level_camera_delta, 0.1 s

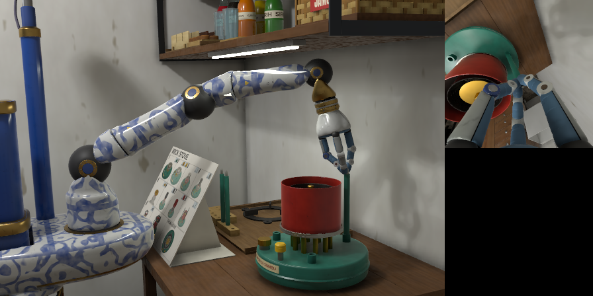R 305 242 1267, 24 96 -11, 75 -26 -61, 0, tips 0 -3 146, 9 0 148, -9 2 147. Base. Camera 500, 0 14 99, 100 3 0

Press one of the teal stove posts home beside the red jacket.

R501481498500500500500t500507497i483496491m514495493 B500500500
